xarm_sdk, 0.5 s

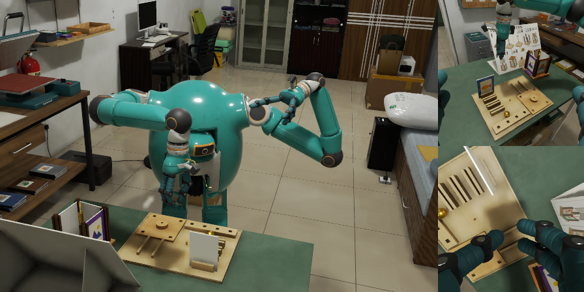R 560 -42 236, 9 -2 -100, 74 -67 8, 13, tips 0 -16 145, 12 14 147, -12 14 147. L 280 247 413, 59 -75 -29, -78 -62 2, 126, tips 0 75 145, 12 -74 147, -12 -74 147. Base. Camera 1618 30 873, -91 4 -40, 2 100 4
right.set_servo_cartesian([560.3, -42.2, 236.2, 175.5, -2.3, 48.2])
right.set_gripper_position(90)
right.move_thumb(0.0, -16.0, 145.4)
right.move_index(11.5, 14.4, 147.0)
right.move_middle(-11.5, 14.4, 146.6)
left.set_servo_cartesian([279.9, 246.9, 412.9, 175.1, -73.1, -46.9])
left.set_gripper_position(850)
left.move_thumb(0.0, 75.1, 145.4)
left.move_index(11.5, -74.1, 146.5)
left.move_middle(-11.5, -74.1, 146.5)
base.move(0.0, 0.0, 0.0)

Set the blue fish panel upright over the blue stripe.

right.set_servo_cartesian([578.5, 37.5, 197.2, 176.1, -0.1, 72.0])
right.move_thumb(0.0, -16.1, 145.4)
right.move_index(11.5, 13.7, 147.0)
right.move_middle(-11.5, 13.7, 146.6)
left.set_servo_cartesian([279.8, 247.1, 412.9, 175.1, -73.1, -46.9])
base.move(0.1, 0.1, 0.0)
